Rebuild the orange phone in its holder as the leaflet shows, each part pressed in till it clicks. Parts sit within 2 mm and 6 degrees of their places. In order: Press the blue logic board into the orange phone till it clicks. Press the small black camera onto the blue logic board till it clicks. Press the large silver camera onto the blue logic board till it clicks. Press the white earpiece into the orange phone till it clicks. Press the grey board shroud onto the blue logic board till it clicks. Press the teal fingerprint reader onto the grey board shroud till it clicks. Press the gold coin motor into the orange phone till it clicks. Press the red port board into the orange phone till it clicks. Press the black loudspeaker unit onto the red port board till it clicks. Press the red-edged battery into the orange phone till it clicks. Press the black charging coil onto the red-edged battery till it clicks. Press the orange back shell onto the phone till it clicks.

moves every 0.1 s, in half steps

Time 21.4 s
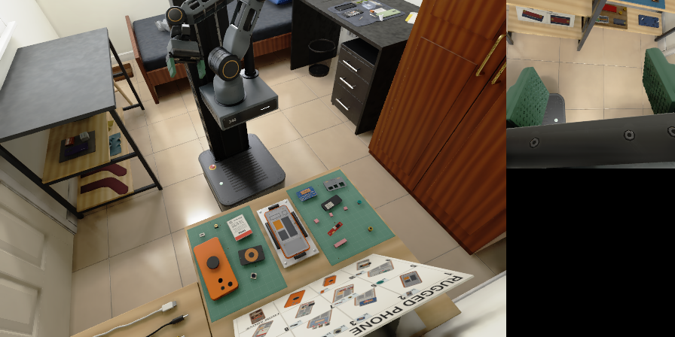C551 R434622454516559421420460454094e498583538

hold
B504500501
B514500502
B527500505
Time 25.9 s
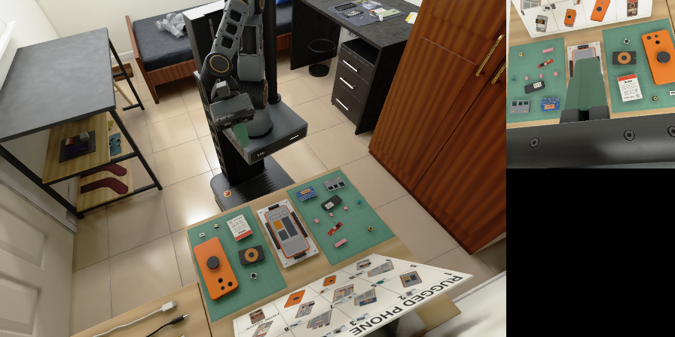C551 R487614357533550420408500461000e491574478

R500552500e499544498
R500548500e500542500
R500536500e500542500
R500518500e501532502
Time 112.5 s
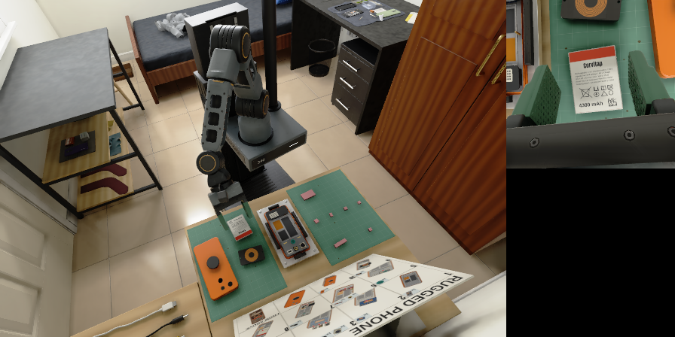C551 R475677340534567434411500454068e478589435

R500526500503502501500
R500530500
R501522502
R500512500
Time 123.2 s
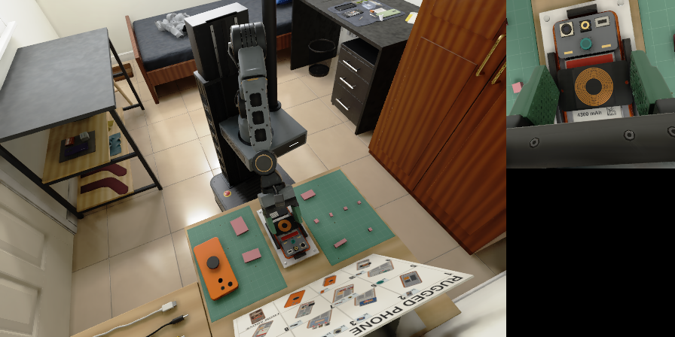C551 R511678335526569432407499463071e491589434

R506520505
hold
hold
hold
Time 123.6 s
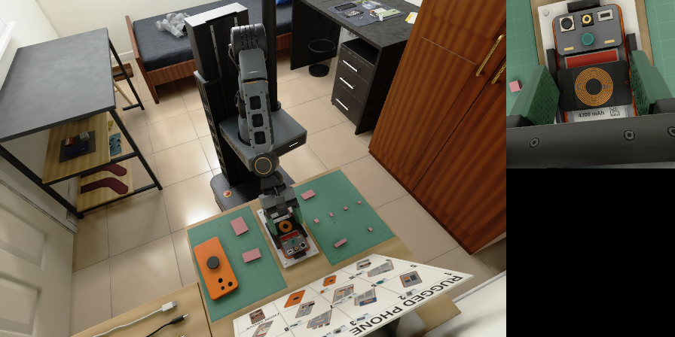C551 R512680336527569432407500463071e491589433

R500500500500498500500
R501502502502498499500
R498506501
R500508500
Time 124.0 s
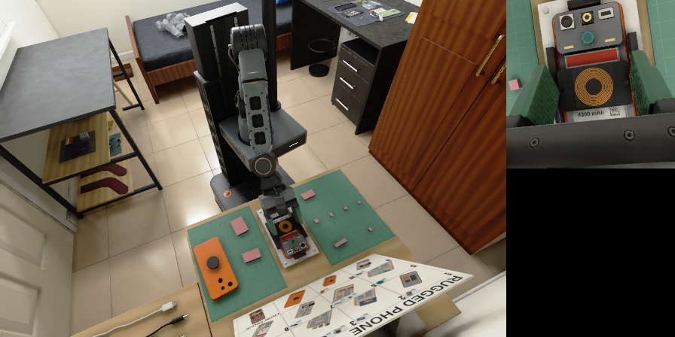C551 R511680336527569433407500462071e491589432

R500510500
R500512500
R501514497
R501516497
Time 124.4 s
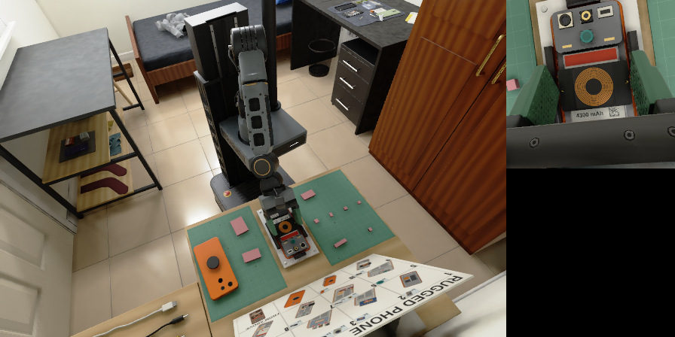C551 R511681336527569433407500462071e491590432

hold
R501514497
R501508497
R500502500
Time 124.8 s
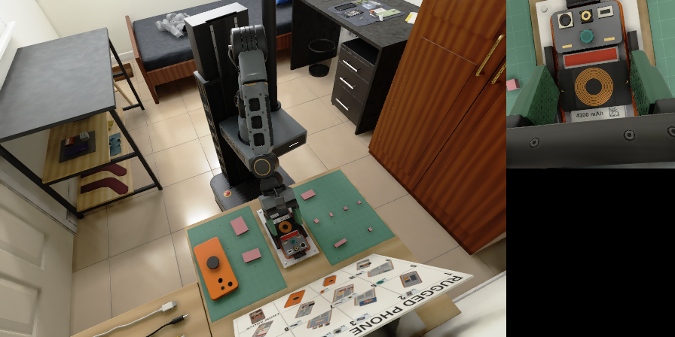C551 R512681336527569433407500462071e491590432

R500498500
R500494500
hold
hold
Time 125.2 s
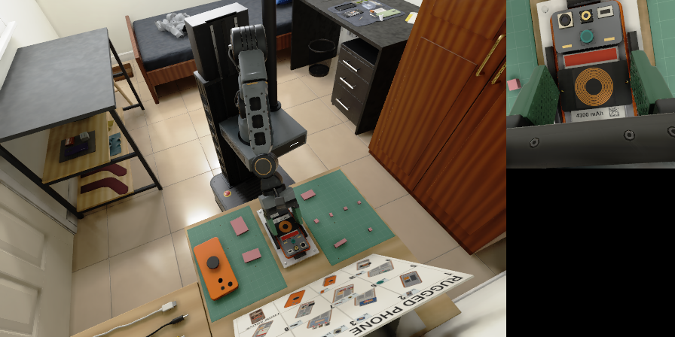C551 R512681336527569433407500462071e491589432

hold
R500500500
R500504500500500500510
R500504500500500500506
hold
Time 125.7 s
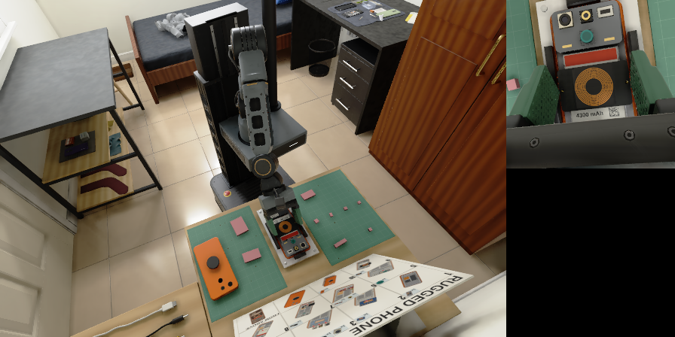C551 R512681336527569433407500462071e491590432

hold
hold
hold
hold
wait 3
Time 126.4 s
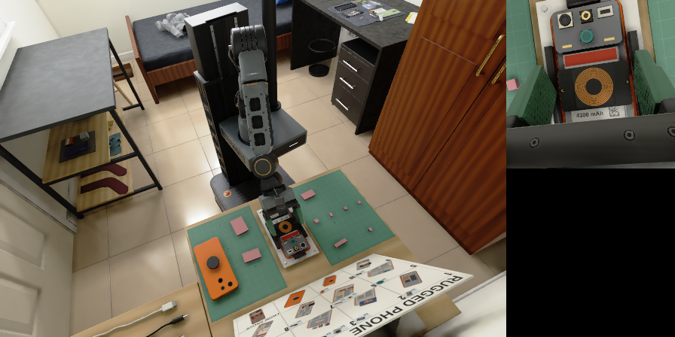C551 R512681336527569433407500462077e491590432

R495482497
R485466492498500501470
R458466480497498499500
R431480467497496497500
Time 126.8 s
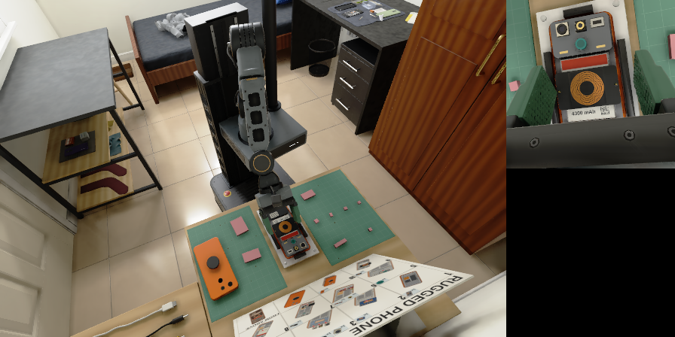C551 R508676334528568433408500462077e489589434

R413492456497496497500
R406494454495496497500
R403496453493496498500
R403496453493496498500
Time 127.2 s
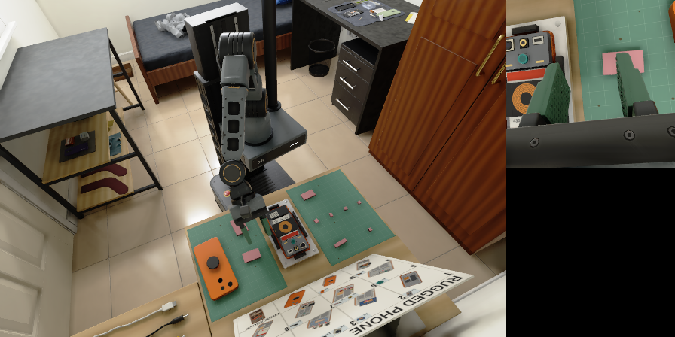C551 R488675325531566431409500459047e482592427

R406498454493496498500
R406498454492496496500
R408498456493496498500
R416498459495496497500
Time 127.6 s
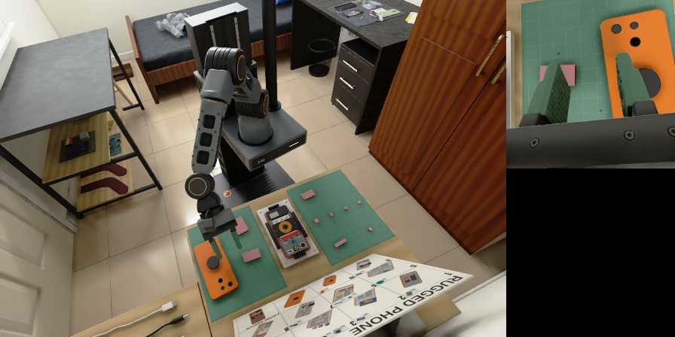C551 R469674315535562430410500456047e473598419

R436502470
R458508480
R482506489
R494502495
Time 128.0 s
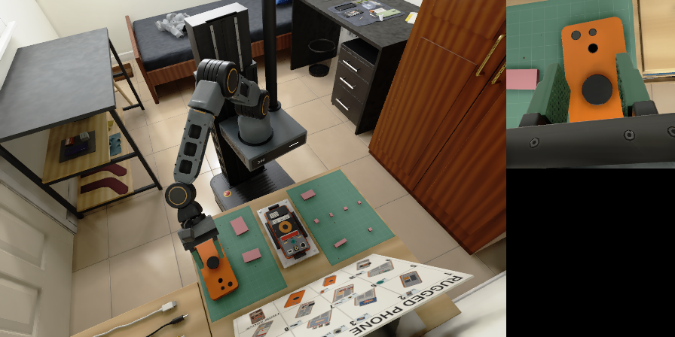C551 R459675311536561429411501454047e468603414

R500500500
hold
R500502500498500501497
R500510500
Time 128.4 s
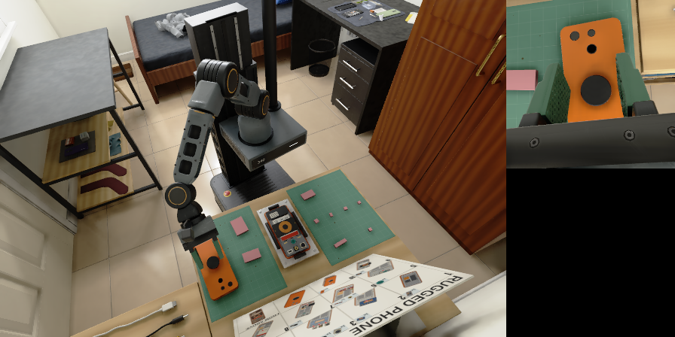C551 R459675311536560429411500455047e468603414

R501520502
R501524502500502500500
R501524502
R501520502
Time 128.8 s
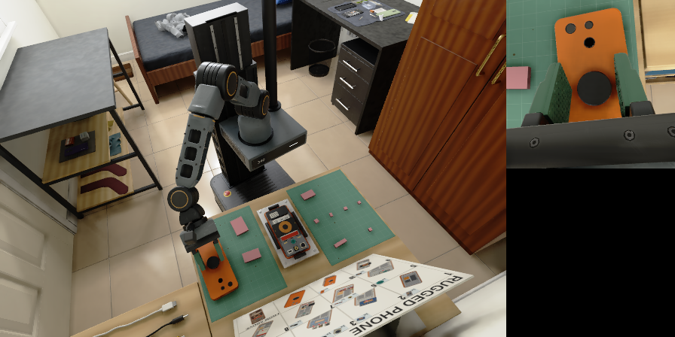C551 R459680311535560429410500455044e468604413

R500516500
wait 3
R500500500500500500460
R500500500500500500460
R500500500500500500460
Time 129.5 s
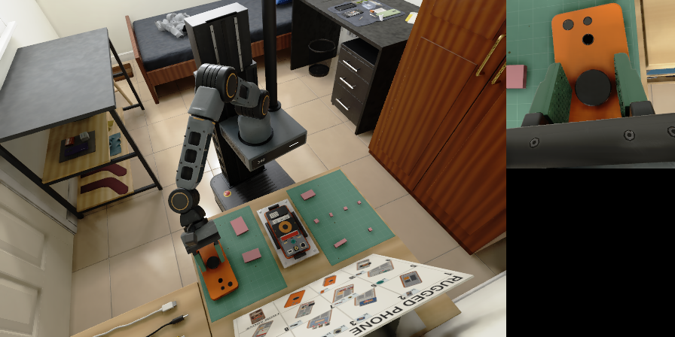C551 R459682311535560429411500455044e467605412

hold
hold
R500500500500500500463
hold
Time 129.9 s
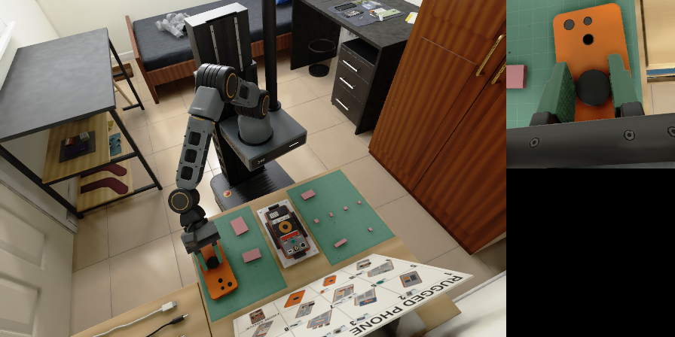C551 R459682311536560429411500455033e467605412

hold
hold
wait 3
R503480501
R508462504
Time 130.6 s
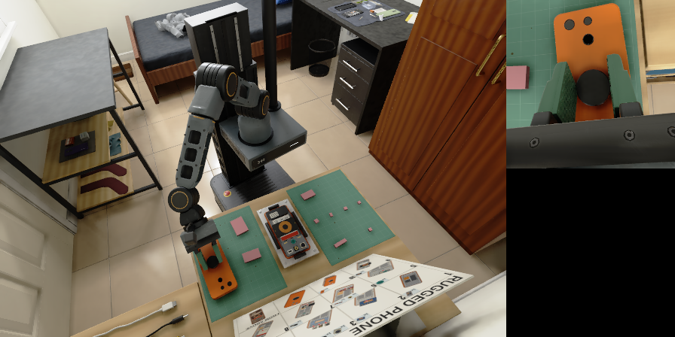C551 R459679311535560428410500455033e467604413

R528454514
R552462526500502500500
R574476535
R587492542500504500500
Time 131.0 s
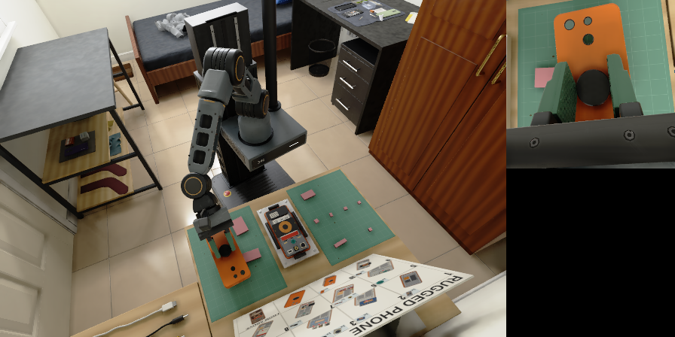C551 R471673317534560428410500457033e473597420

R592500544502504499500
R592500544503504501500
R590500545501504502500
R590500545500504500500
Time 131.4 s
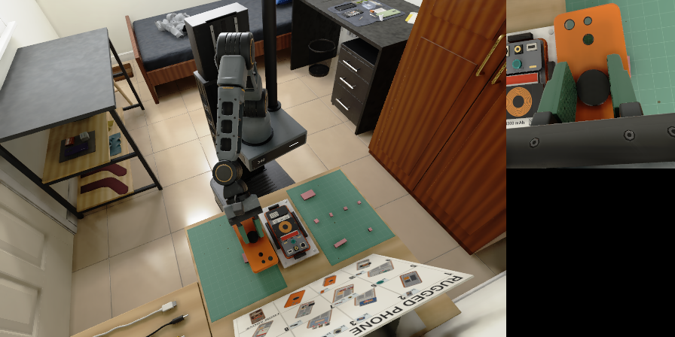C551 R490673326531561427408499460033e482591428

R592500544500504500500
R589502543500504500500
R579506538
R565512532
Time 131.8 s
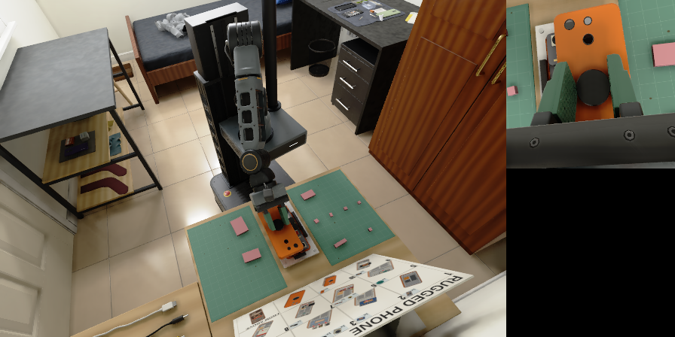C551 R508673334530561426407499462033e489588435

R540518521
R518522509
R505516503
hold
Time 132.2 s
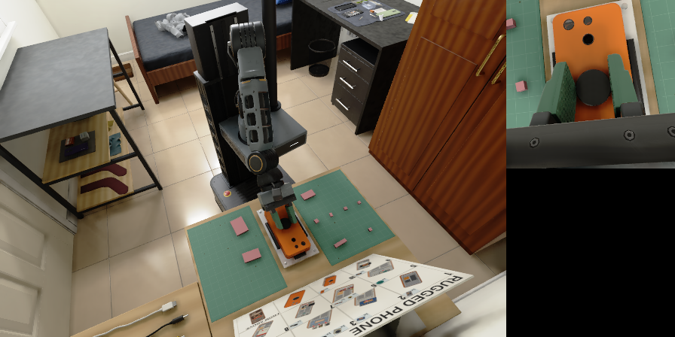C551 R511677336530561426407500462034e490588435

hold
hold
hold
R500502500
R500506500
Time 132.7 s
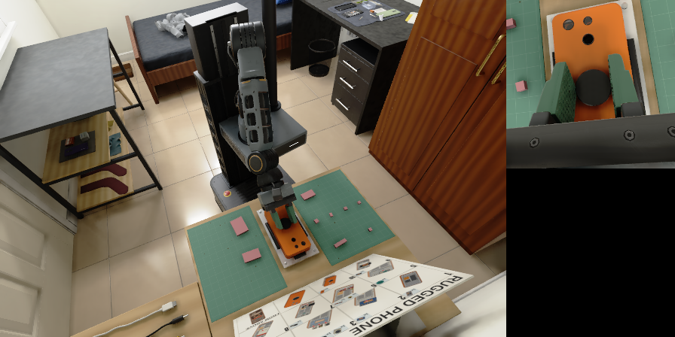C551 R511677336530561426407500462034e490588435

R500508500
R500506500
R500508500
R502512499
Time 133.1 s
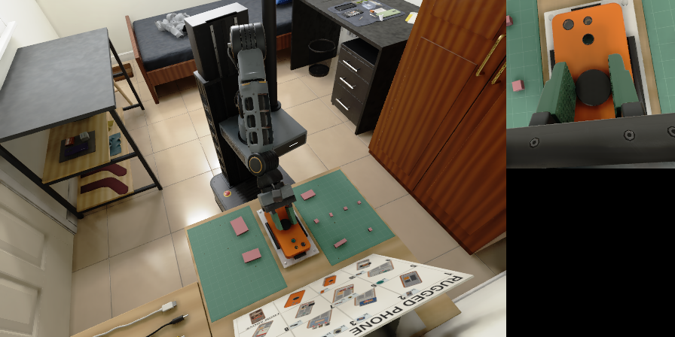C551 R511679336530561426407499462035e490589433

R501514497
R501520497
R501524497
hold
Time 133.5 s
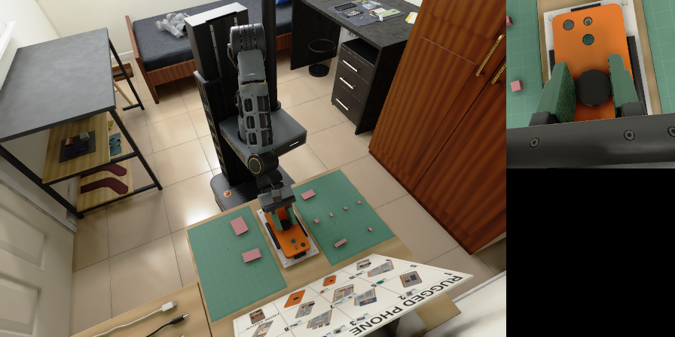C551 R511679336530559425407499462035e490589433

hold
R502514499
R500504500
R500496500
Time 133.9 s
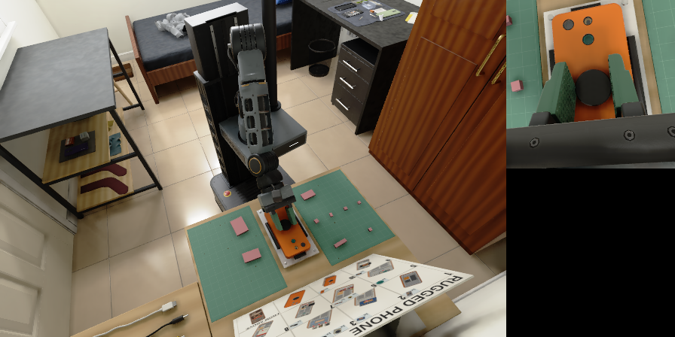C551 R511679336530560426407499462035e490589433

R500490500
hold
R500492500
hold
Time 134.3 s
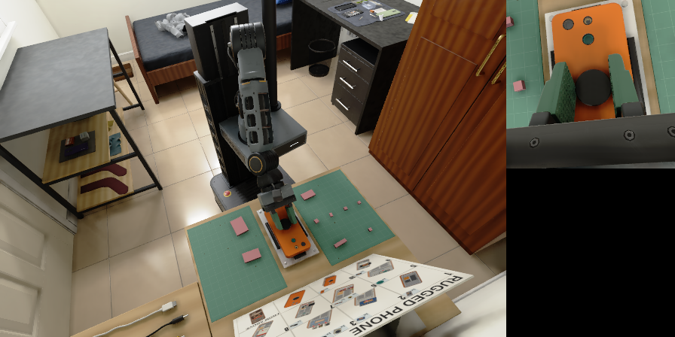C551 R511678336530561426407499462035e490589434

hold
hold
R501504502
R501510502500500500510
R500508500500500500506
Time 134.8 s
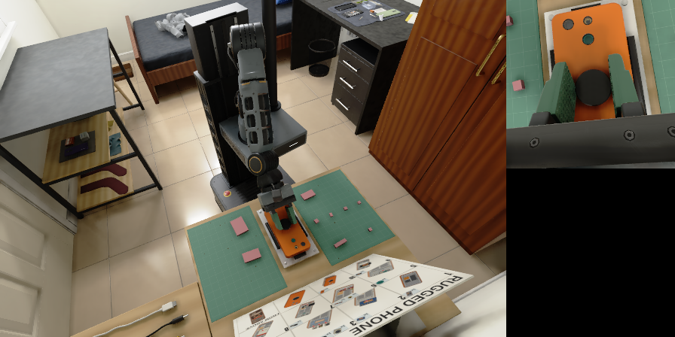C551 R511679336530561426407499462035e490589433

hold
R500500500
hold
hold
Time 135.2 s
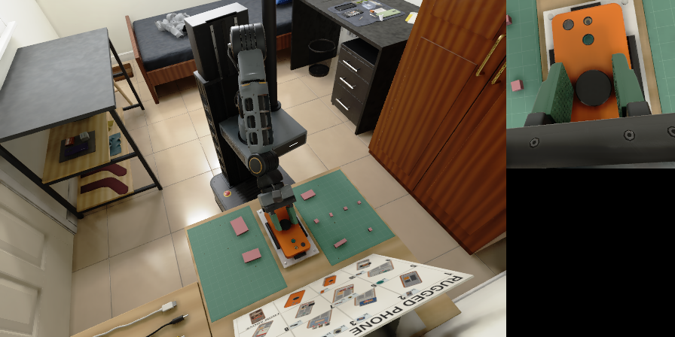C551 R511679336530561426407499462041e490589433

hold
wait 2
R501478502
R497454505500500500540
R493438513501500502540
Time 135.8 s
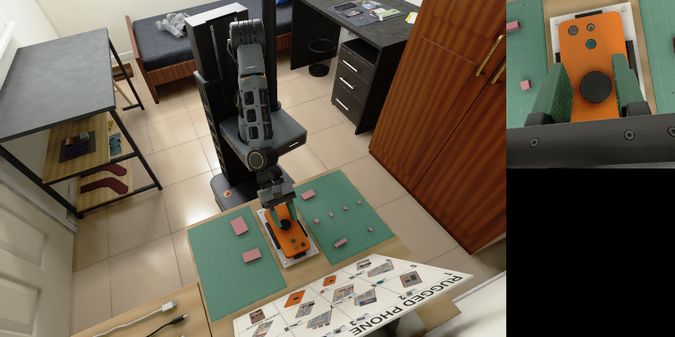C551 R511673337530561426407499462041e490588437

R491438519501500502540
R489440526502502499540
R487444531502502499540
R487446531502500499539
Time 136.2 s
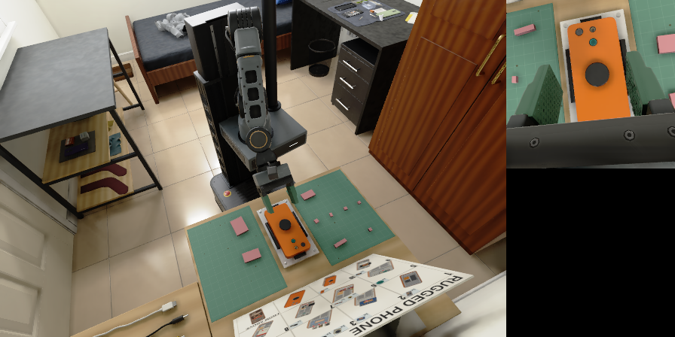C551 R509660343529561427407499463068e488584449

R487448531
R488452527
R490460522
R493478513503502501500
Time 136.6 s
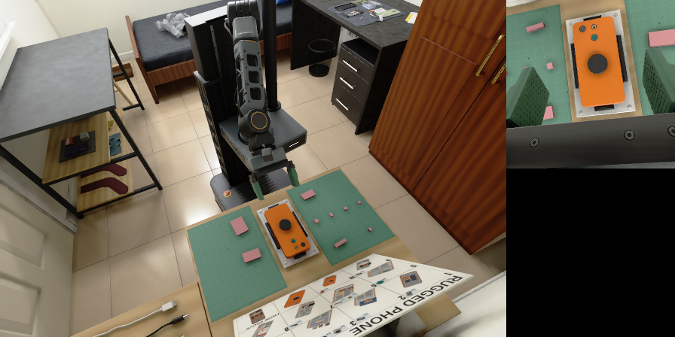C551 R506651348529562427407500463094e487583460

hold
R500500500500500500500
hold
hold
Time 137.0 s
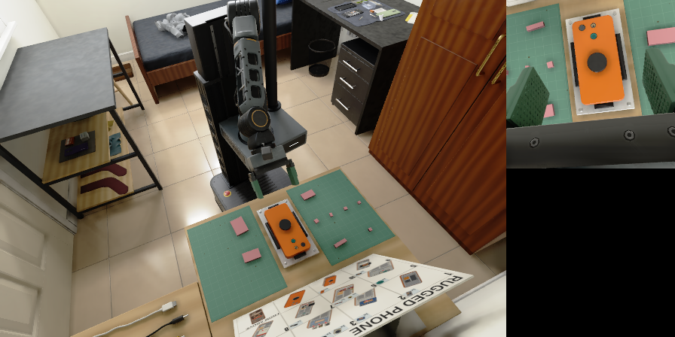C551 R506651349529562427407500463094e487583462

hold
hold
hold
hold
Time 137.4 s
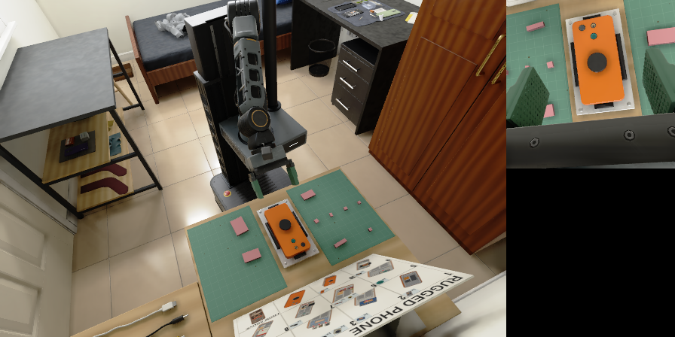C551 R506651349529562427407500463094e487583462

hold
hold
hold
hold
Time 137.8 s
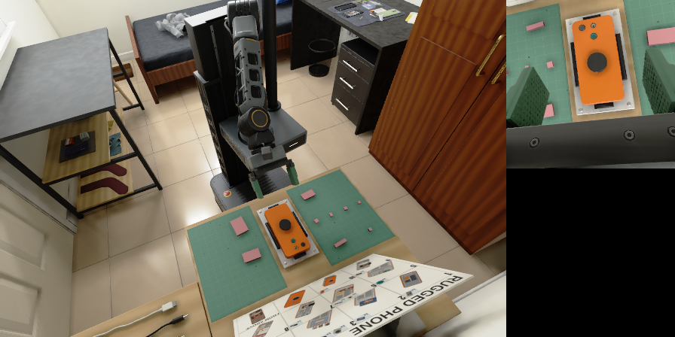C551 R506651349529562427407500463094e487583462

done
